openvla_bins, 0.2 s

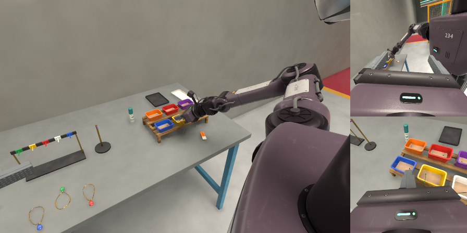R 10 6 1007, -71 25 66, 49 -51 71, 0. L -163 112 234, 73 -34 60, 64 64 -42, 110. Base. Camera 730, 0 -81 -58

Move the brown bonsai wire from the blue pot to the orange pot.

134 115 116 121 132 123 0 128 128 128 128 128 128 255 128 128 128
